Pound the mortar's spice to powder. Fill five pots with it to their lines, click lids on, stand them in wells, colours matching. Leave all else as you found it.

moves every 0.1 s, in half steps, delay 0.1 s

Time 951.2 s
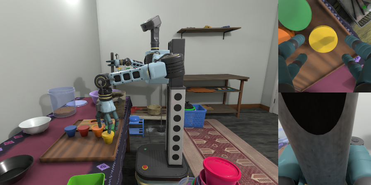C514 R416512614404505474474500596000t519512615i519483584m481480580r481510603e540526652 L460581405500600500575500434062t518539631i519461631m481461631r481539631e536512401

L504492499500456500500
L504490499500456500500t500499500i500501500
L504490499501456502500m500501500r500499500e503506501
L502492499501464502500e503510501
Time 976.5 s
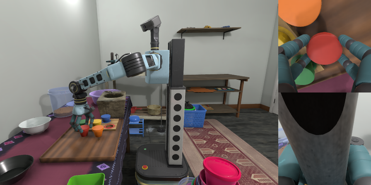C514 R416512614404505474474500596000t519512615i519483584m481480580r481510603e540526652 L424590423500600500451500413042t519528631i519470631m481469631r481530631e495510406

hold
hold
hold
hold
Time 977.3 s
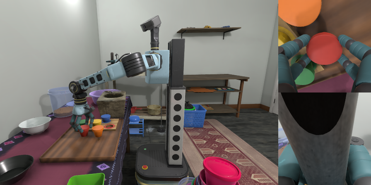C514 R416512614404505474474500596000t519512615i519483584m481480580r481510603e540526652 L424590423500600500451500413042t519528630i519470631m481469631r481530631e495510406

L504442499
L504414499
L523410512
L556428530
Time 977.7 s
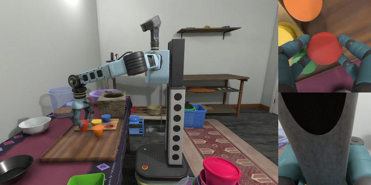C514 R416512614404505474474500596000t519512615i519483584m481480580r481510603e540526652 L424579423500600500451500413042t519528630i519470631m481469631r481530631e498508404

L588456552
L609480564
L615492570
L618498573
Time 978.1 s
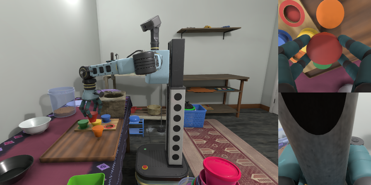C514 R416512614404505474474500596000t519512615i519483584m481480580r481510603e540526652 L439573433499600500450499413042t519528630i519470631m481469631r481530631e509509401

L604512563
L577536544
L548558526
L523572512
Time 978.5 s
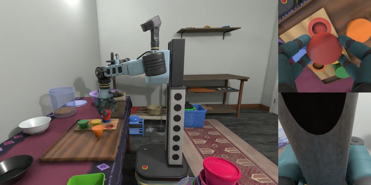C514 R416512614404505474474500596000t519512615i519483584m481480580r481510603e540526652 L453578442500600500451499413042t519528630i519470631m481469631r481530631e517510400

L511566503
L506552500
L506538498
L504530499
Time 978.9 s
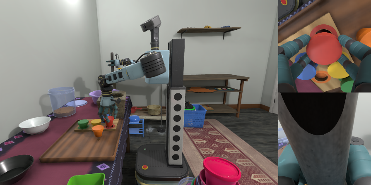C514 R416512614404505474474500596000t519512615i519483584m481480580r481510603e540526652 L454587442500600500450500413042t519528630i519470631m481469631r481530631e515510400

L504524499
hold
hold
hold
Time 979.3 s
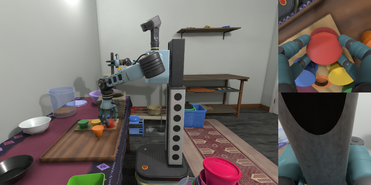C514 R416512614404505474474500596000t519512615i519483584m481480580r481510603e540526652 L454591442500600500451500413042t519528630i519470631m481469631r481530631e514511400

hold
Lt500492499i500513497m500513497r500487497
Lt500497499i500504499m500505499r500496499
Lt500501500i500499500m500499500r500501500
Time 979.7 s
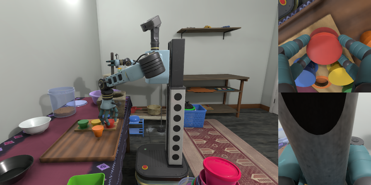C514 R416512614404505474474500596000t519512615i519483584m481480580r481510603e540526652 L454591442500600500451500413042t519528631i519470631m481469631r481530631e514511400

Lt500503500i500497500m500497500r500503500
Lt500505500i500495500m500495500r500505500
Lt500509500i500492500m500493500r500508500
Li500494500r500506500
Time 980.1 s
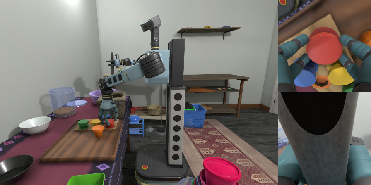C514 R416512614404505474474500596000t519512615i519483584m481480580r481510603e540526652 L454590442500600500451500413052t519533631i519465631m481465631r481535631e514511400

Lt500504500i500497500m500497500r500503500
hold
Lm500501500
L501494497
L498462492
L492432482
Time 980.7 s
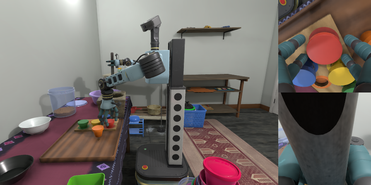C514 R416512614404505474474500596000t519512615i519483584m481480580r481510603e540526652 L454590442500600500451500413059t519538631i519462631m481462631r481538631e514510400

L477432449
L460452414
L449474393
L449486393
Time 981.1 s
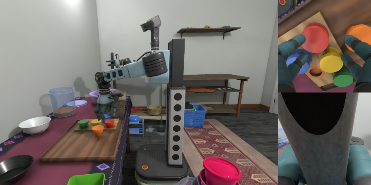C514 R416512614404505474474500596000t519512615i519483584m481480580r481510603e540526652 L449580434500600501451500413059t519538631i519462631m481462631r481538631e517510400

L464492421
hold
hold
hold
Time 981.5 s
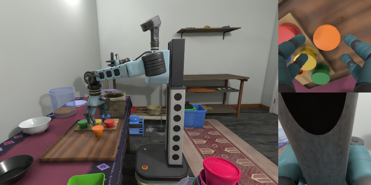C514 R416512613404505474474500596000t519512615i519483584m481480580r481510603e540526652 L443579422500600501450501413059t519538631i519462631m481462631r481538631e516509400

hold
hold
L503522497
L503544495
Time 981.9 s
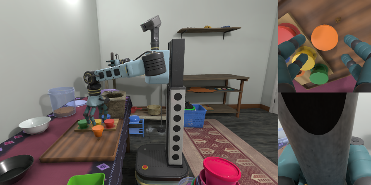C514 R416512614404505474474500596000t519512615i519483584m481480580r481510603e540526652 L443580422500600500450500413059t519538631i519462631m481462631r481538631e516509400

L503562495
L503562497
L504544499
hold
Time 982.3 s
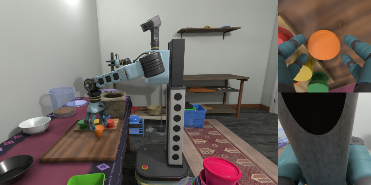C514 R416512614404505474474500596000t519512615i519483584m481480580r481510603e540526652 L443589421500600500450501413059t519538631i519462631m481462631r481538631e513510400

hold
hold
hold
Lt500488500i500512500m500512500r500488500
hold
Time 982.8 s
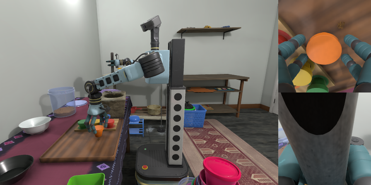C514 R416512614404505474474500596000t519512615i519483584m481480580r481510603e540526652 L443590421500600500450500413056t519536631i519464631m481464631r481537631e513510401

Lt500488500i500512500m500512500r500488500
Lt500498500i500505500m500501500r500499500
Lt500497499i500506498m500508498r500493498
Lt500493498i500513497m500515496r500486497
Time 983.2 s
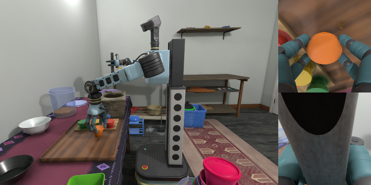C514 R416512614404505474474500596000t519512615i519483584m481480580r481510603e540526652 L443590421500600500451500413044t519529631i519470632m481468632r481532631e513510401

Lt500489497i500517495m500519495r500481495
hold
hold
hold
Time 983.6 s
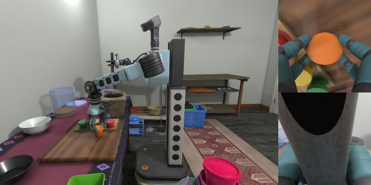C514 R416512614404505474474500596000t519512615i519483584m481480580r481510603e540526652 L443590421500600500451500413041t519528630i519471631m481470631r481531631e513510401

hold
hold
hold
hold
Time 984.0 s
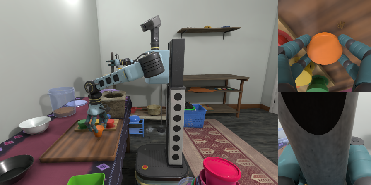C514 R416512614404505474474500596000t519512615i519483584m481480580r481510603e540526652 L443590421500600500451500413041t519528630i519471631m481470631r481531631e513510401

L501490497
L501472497
L502446499
L502418499
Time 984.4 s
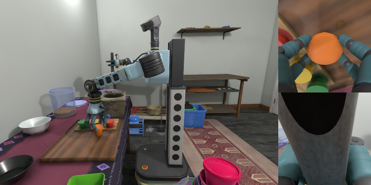C514 R416512613404505474474500596000t519512615i519483584m481480580r481510603e540526652 L443586421500600500451500413041t519528630i519471631m481470631r481531631e514510400

L495414518
L481428550
L466454583
L454476605
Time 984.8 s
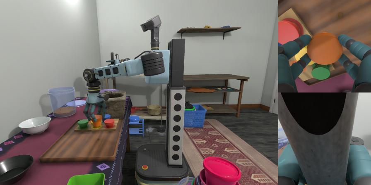C514 R416512613404505474474500596000t519512615i519483584m481480580r481510603e540526652 L440574428500600500450500413041t519528630i519471631m481470631r481531631e512509401

L449490615
L448496620e395498532
L448498620e393494541
L450500619
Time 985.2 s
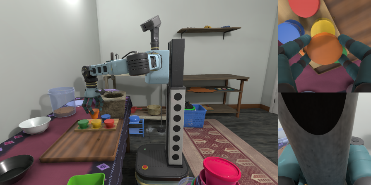C514 R416512614404505474474500596000t519512615i519483584m481480580r481510603e540526652 L431573447501600500450500413041t519528630i519471631m481470631r481531631e495509405

L458514600
L473538567
L488558533
L497568511
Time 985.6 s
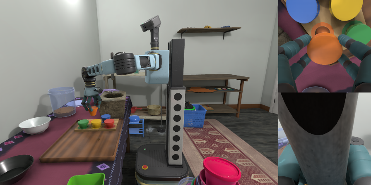C514 R416512614404505474474500596000t519512615i519483584m481480580r481510603e540526652 L425578461501600500450500413041t519528630i519471631m481470631r481531631e483510412

L503562501
L503550497
L503536497
L503530497
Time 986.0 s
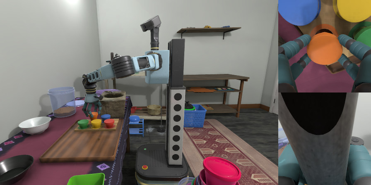C514 R416512614404505474474500596000t519512615i519483584m481480580r481510603e540526652 L425588461501600500451500413041t519528630i519471631m481470631r481531631e482513413

L503522497
hold
hold
hold
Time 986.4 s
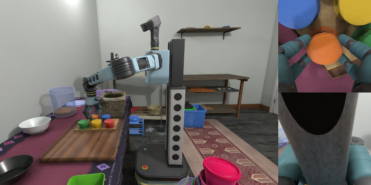C514 R416512614404505474474500596000t519512615i519483584m481480580r481510603e540526652 L425590461500600500450500413041t519528630i519471631m481470631r481531631e482514413

hold
Lt499495499i500508498m500509498r500491498
Lt500501500i500499500m500501500r500500501
Lt500502500i500498500m500498500r500502500
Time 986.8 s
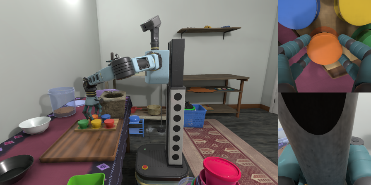C514 R416512614404505474474500596000t519512615i519483584m481480580r481510603e540526652 L425590461500600500450500413042t519529630i519470631m481469631r481531631e482514413

Lt500504500i500496500m500496500r500504500
Lt500508500i500493500m500493500r500507500
Lt500509501i500492501m500493500r500507500
Lt500506501i500495501m500496500r500503500
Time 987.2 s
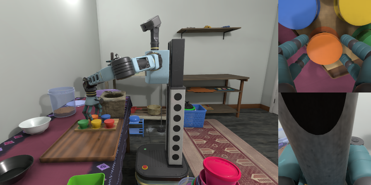C514 R416512614404505474474500596000t519512615i519483584m481480580r481510603e540526652 L425590461500600500451500413055t519536631i519465631m481463631r481537631e482514413

Lt499502500i500498500m500499500
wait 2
L502480499
L502444499
L503408497
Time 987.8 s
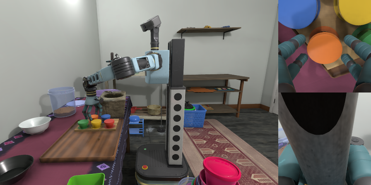C514 R416512614404505474474500596000t519512615i519483584m481480580r481510603e540526652 L425588461500600500451500413059t518538631i519463631m481462631r481538631e482513413

L503382497e509460489
L502372493500504500500
L498368488497514499500
L495376478497524497500
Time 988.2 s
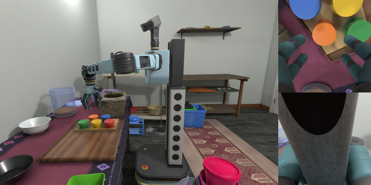C514 R416512614404505474474500596000t519512615i519483584m481480580r481510603e540526652 L425568461500600500449500414059t518538631i519463631m481462631r481538631e484507411

L493392471494534496500
L491410465494542496500
L490424461494546496500
L490434461494546496500
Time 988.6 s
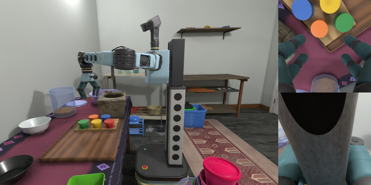C514 R416512614404505474474500596000t519512615i519483584m481480580r481510603e540526652 L423552456502600497431499427059t518538631i519463631m481462631r481538631e484503412

L490438461492546496500
L490438461492546496500
L490438461493546498500
L491438459493546498500
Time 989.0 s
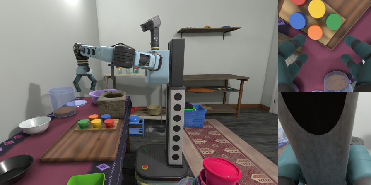C514 R416512614404505474474500596000t519512615i519483584m481480580r481510603e540526652 L421541450502600493415498448059t518538631i519463631m481462631r481538631e484500412

L491440459492546496500e494476508
L492440461492546496500
L490440461494546496500
L490440461494546496500
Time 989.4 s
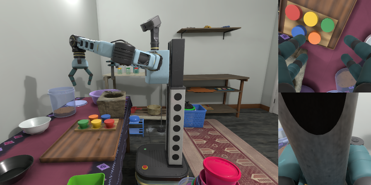C514 R416512614404505474474500596000t519512615i519483584m481480580r481510603e540526652 L419532443502599489404499472059t518538631i519463631m481462631r481538631e483497413

L492440461492546496500
L493448466493538498500
hold
hold
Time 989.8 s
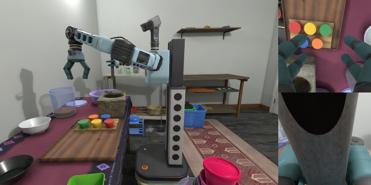C514 R416512614404505474474500596000t519512615i519483584m481480580r481510603e540526652 L417523438501599485400500494059t518538631i519463631m481462631r481538631e482494415

L503496495
hold
hold
B497500505
B489500518
